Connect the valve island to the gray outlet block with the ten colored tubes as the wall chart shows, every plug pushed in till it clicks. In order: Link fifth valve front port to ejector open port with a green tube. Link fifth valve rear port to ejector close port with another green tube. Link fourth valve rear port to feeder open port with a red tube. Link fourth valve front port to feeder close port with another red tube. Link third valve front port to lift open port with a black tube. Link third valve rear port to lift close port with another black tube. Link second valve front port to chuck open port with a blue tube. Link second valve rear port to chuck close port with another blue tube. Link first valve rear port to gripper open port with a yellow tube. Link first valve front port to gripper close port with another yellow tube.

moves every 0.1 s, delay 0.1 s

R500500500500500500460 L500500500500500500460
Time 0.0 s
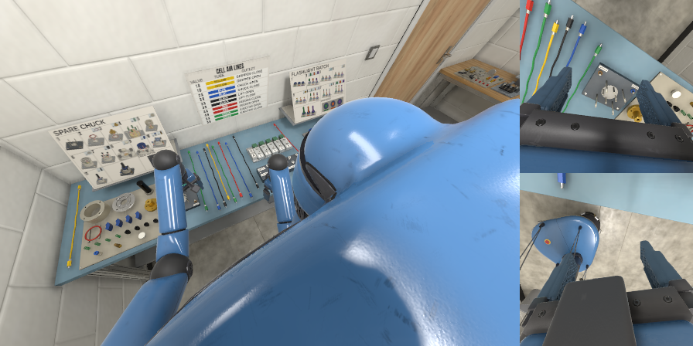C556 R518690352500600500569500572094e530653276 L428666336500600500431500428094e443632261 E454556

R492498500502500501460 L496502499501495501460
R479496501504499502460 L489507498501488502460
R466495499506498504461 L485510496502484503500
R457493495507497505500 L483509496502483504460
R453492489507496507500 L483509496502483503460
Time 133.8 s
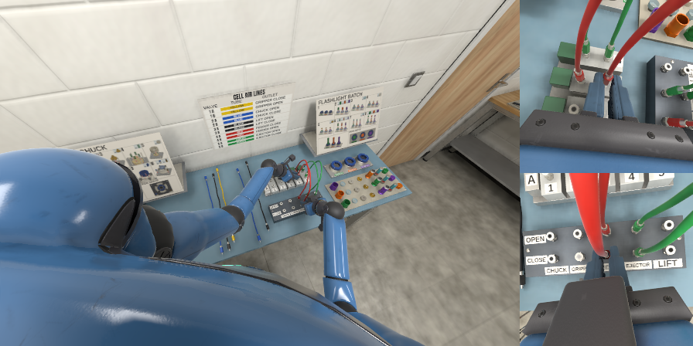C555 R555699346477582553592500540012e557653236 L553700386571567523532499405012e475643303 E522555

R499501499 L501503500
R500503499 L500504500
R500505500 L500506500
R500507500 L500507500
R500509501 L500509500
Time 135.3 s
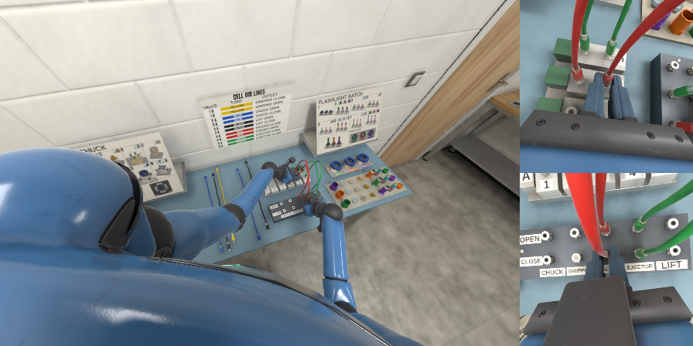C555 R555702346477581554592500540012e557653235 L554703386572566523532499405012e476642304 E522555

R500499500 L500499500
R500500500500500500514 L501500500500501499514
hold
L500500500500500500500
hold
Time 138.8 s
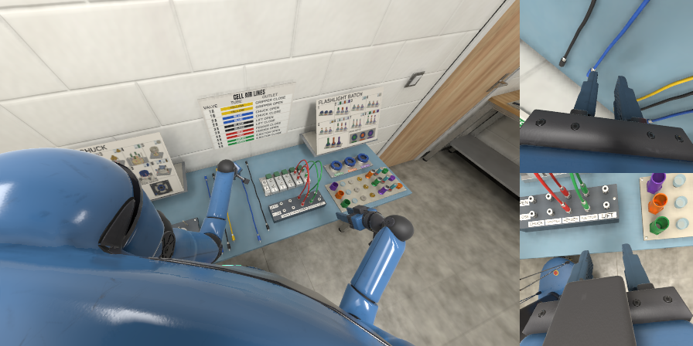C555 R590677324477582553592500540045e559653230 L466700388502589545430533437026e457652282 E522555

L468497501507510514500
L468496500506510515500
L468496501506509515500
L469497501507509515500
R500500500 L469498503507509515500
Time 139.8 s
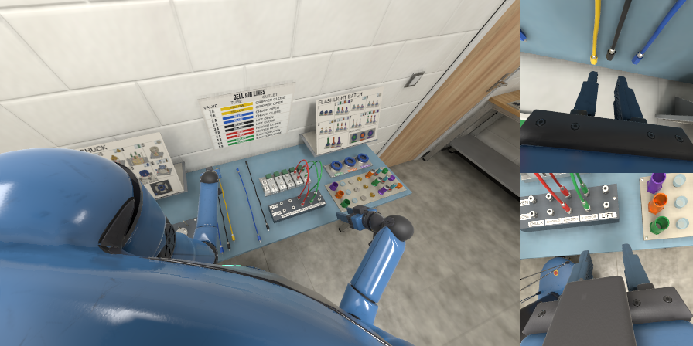C555 R590677324477582553592500540045e559653231 L433702394479572566405501468026e455653276 E522555

hold
L501499500500500500500
hold
hold
hold
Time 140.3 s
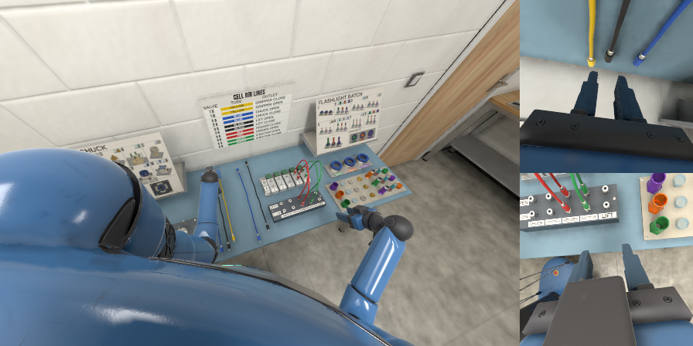C555 R590677324477582553592500540045e559653231 L431705397477571567405499469026e454652279 E522555

hold
L499501500
L499500500
hold
hold
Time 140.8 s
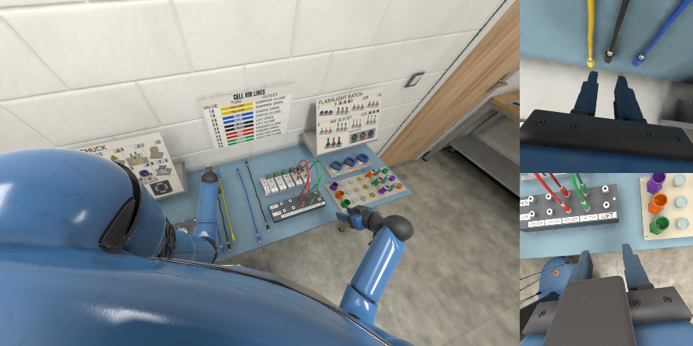C555 R590677324477582553592500540045e559653230 L431705397477571567405499468026e454652279 E522555

hold
L498510507
L496520513
L496521510
L498517505
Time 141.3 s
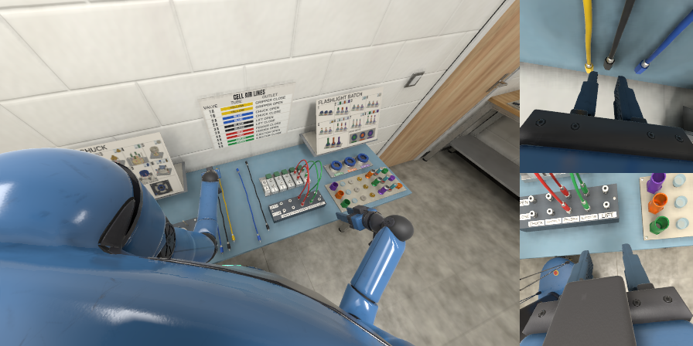C555 R590677324477582553592500540045e559653231 L430710400477571567405499468026e453652283 E522555

L500512501
L500507499
hold
hold
L500500500500501500474
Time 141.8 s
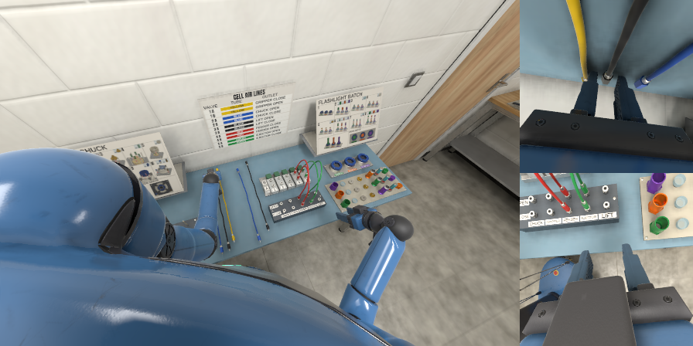C555 R590677324477582553592500540045e559653231 L430715401477571567405500468026e453651286 E522555

hold
hold
hold
hold
hold
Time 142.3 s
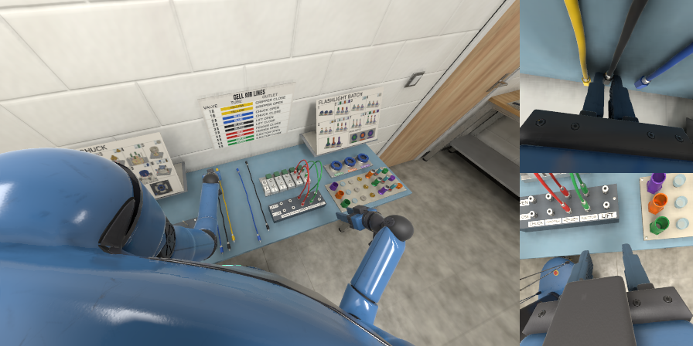C555 R590677324477582553592500540045e559653230 L430715401478571567405500469013e453651285 E522555

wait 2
L501489501501500500500
L501477503
L501473505502500501500
L501473507503500502500
L501473508503500502500
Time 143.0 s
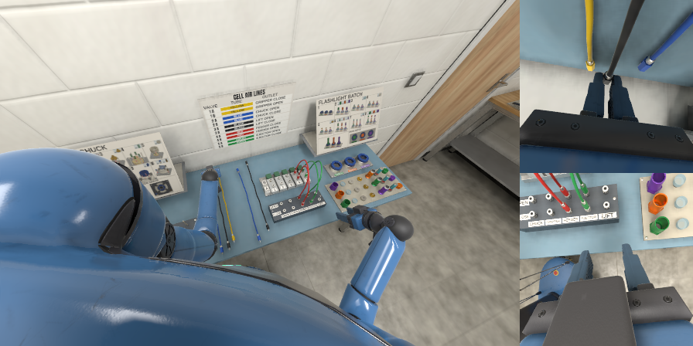C555 R590677324477582553592500540045e559653230 L430707402478569568405500469013e453651284 E522555

L500471509503500502500
L501466509504501502500
L502459508505501502500
L503452507506500502500
L504446507506500502500
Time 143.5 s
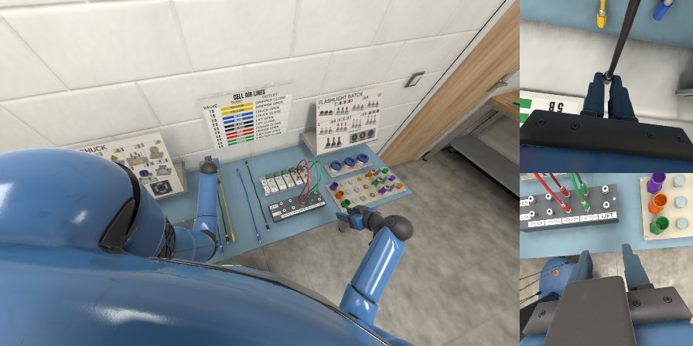C555 R590677324477582553592500540045e559653230 L431689407476563573405498470013e454651284 E522555

L504444508507500503500
L504444509508500503500
L505445508508499502500
L506445507508499502500
L508444506508499502500
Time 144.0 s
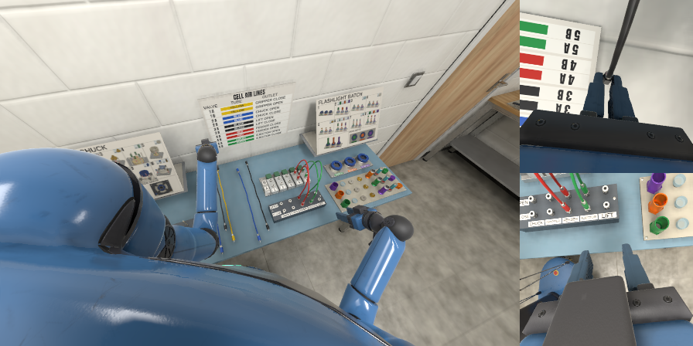C555 R590677324477582553592500540045e559653231 L433662411473553580405498470013e454651287 E522555

L509444505509499501500
L509445504509499500500
L511445504509499500500
L513445504510499499500
L515446504510499498500
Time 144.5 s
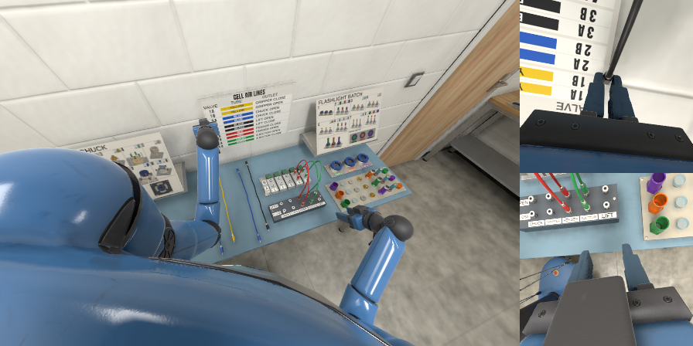C555 R590677324477582553592500540045e559653231 L438628414470537588406502467013e456649295 E522555

L517448504509499497500
L521451504509499495500
L524454505509499494500
L526456506508500493500
L529459507507501492500
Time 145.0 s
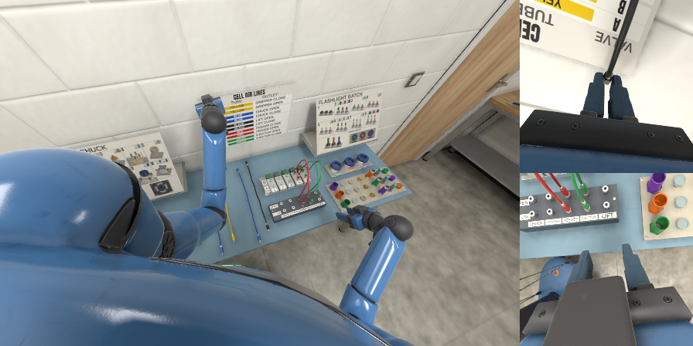C555 R590677324477582553592500540045e560653230 L449600416471523593407515467013e460643306 E522555

L532462508507501491500
L535465509506502490500
L537466509505502490500
L541469510504503489500
L545472510503503488500
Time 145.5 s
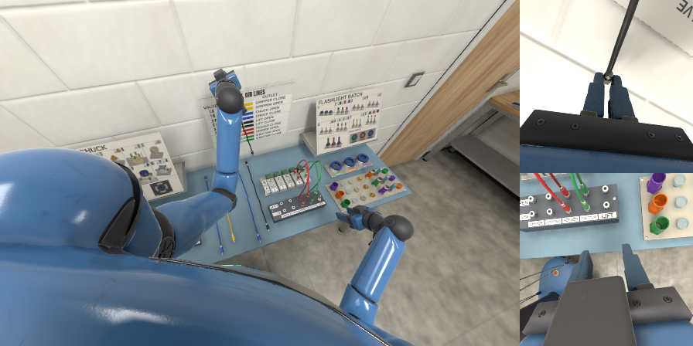C555 R590677324477582553592500540045e560653230 L467579421476517596411535472013e470634320 E522555

L547476510502504488500
L549478510501504488500
L551481509500504487500
L552483507499505487500
L553486505499505488500
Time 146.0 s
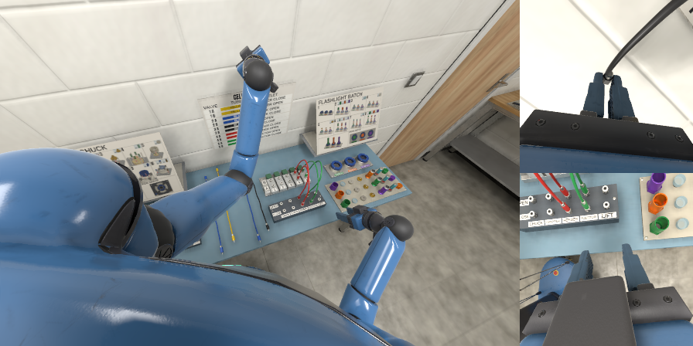C555 R590677324477582553592500540045e559653230 L494566427486518597420556478013e484621329 E522555

L554488504498505488500
L555490501497505487500
L555491498497506487500
L554493495497506487500
L553495492497506486500
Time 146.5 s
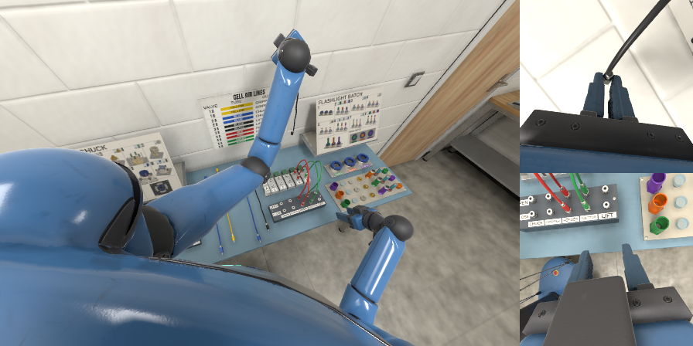C555 R590677324477582553592500540045e559653230 L524559428500524597434573482013e498609331 E522555

L550498490496505485500
L546500488496505485500
L542502486497506485500
L538504485496506485500
L535508484495505485500
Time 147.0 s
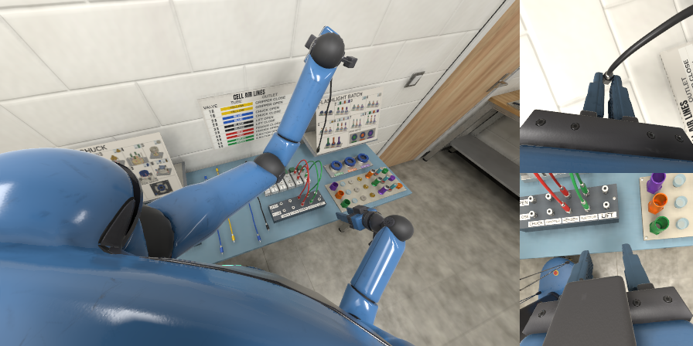C555 R590677324477582553592500540045e559653230 L551559423518528594455588482013e508603328 E522555

L532509482495505484500
L527512480495505483500
L522514479494504482500
L518518478493504483500
L514520477492503484500
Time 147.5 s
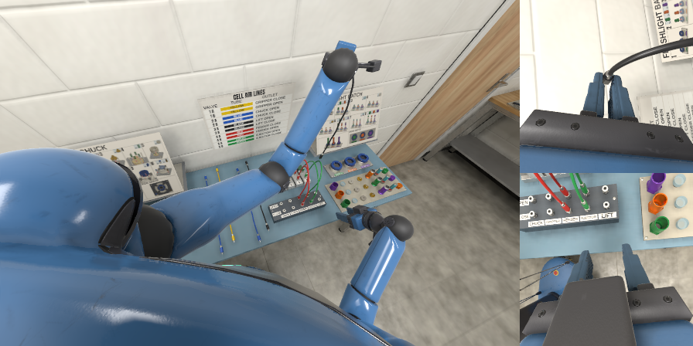C555 R590677324477582553592500540045e559653230 L568565412535529589483595476013e511608322 E522555

L511523476491503485500
L509526476490503486500
L506528475489502488500
L504529474487501489500
L503531473486501489500
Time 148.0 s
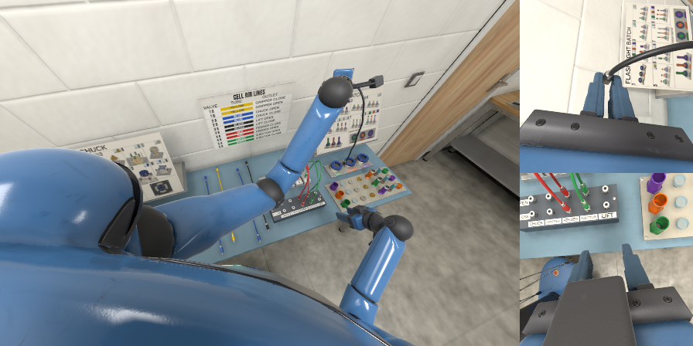C555 R590677324477582553592500540045e559653230 L574579399548533581508591459013e507619314 E522555

L502533471486501490500
L501535469484500492500
L501535468483500494500
L500532470485500495500
L500528474487499496500
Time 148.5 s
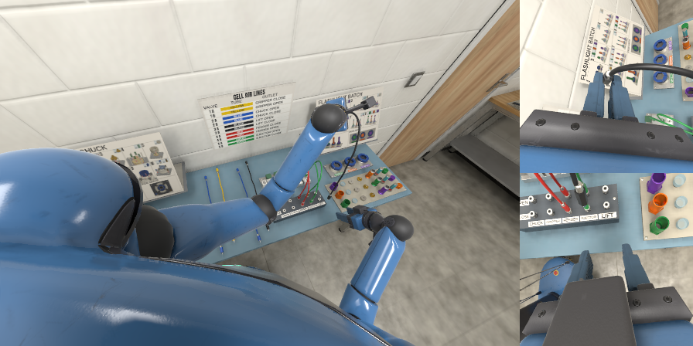C555 R590677324477582553592500540045e559653231 L576597382555546570522572435013e502629306 E522555

L500524479488499498500
L500521482490499500500
L500518482491500500500
L499518482491500499500
L497517482491500499500
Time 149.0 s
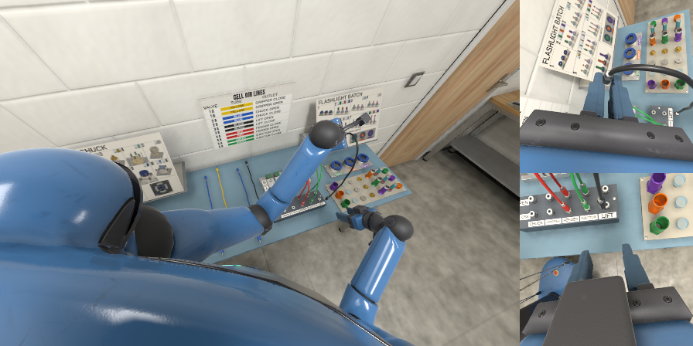C555 R590677324477582553592500540045e559653230 L575611370556557560526556422013e499634300 E522555

L497514484492500499500
L498508490
hold
hold
L500500500
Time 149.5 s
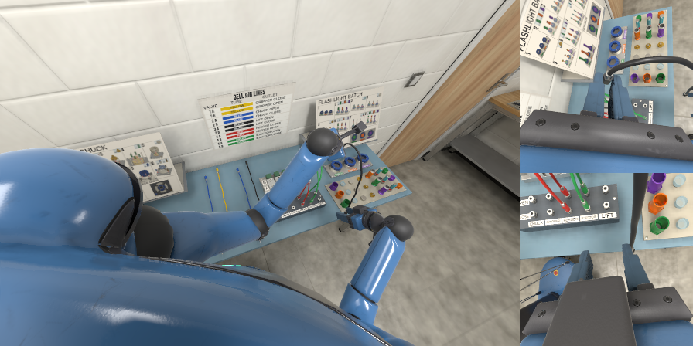C555 R590677324477582553592500540045e560653231 L575617364557562553527547416013e497637298 E522555

hold
hold
hold
hold
L500500500
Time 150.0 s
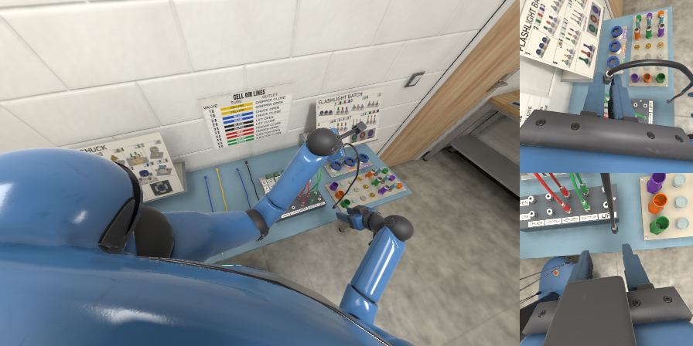C555 R590677324477582553592500540045e559653230 L574617364557562553527547416013e497637298 E522555

hold
hold
hold
hold
hold
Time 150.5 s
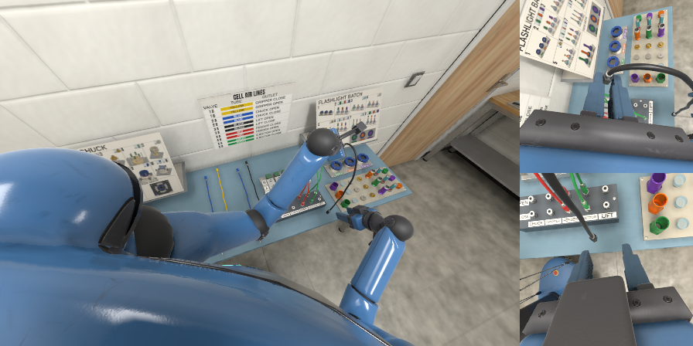C555 R590677324477582553592500540045e559653230 L574617364557562553527547416013e497637298 E522555

hold
hold
hold
hold
hold
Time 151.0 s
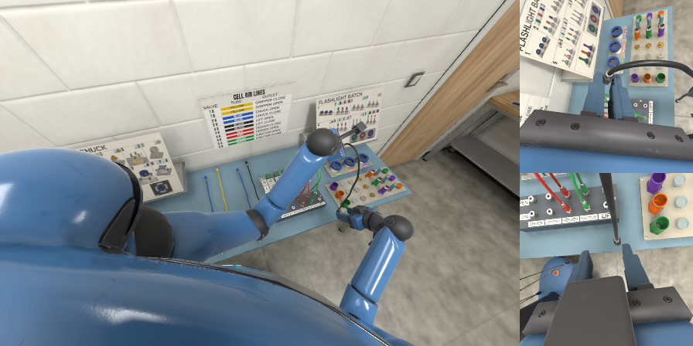C555 R590677324477582553592500540045e559653230 L574617364557562553527547416013e497637298 E522555

hold
hold
hold
hold
hold
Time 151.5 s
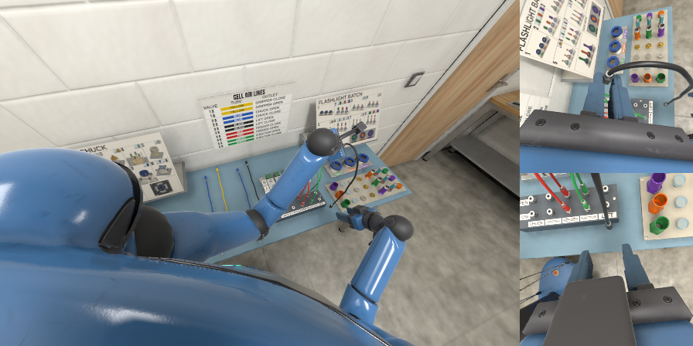C555 R590677324477582553592500540045e559653230 L574617364557562553527547416013e497637298 E522555

hold
hold
hold
hold
hold
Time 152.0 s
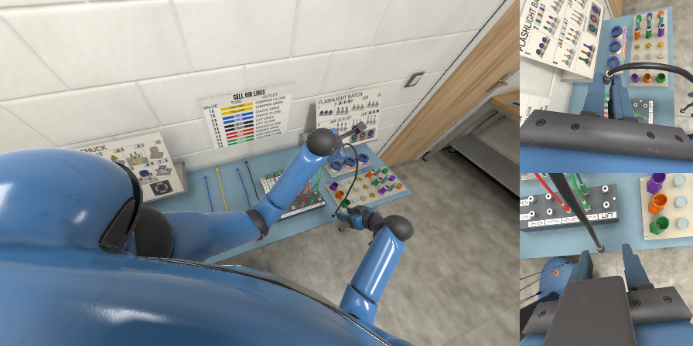C555 R590677324477582553592500540045e559653230 L574617364557562553527547416013e497637298 E522555

hold
hold
hold
hold
hold
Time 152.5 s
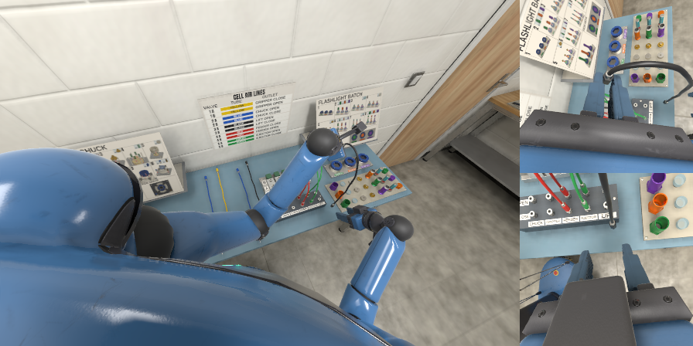C555 R590677324477582553592500540045e559653230 L574617364557562553527547416013e497637298 E522555

hold
hold
hold
hold
hold
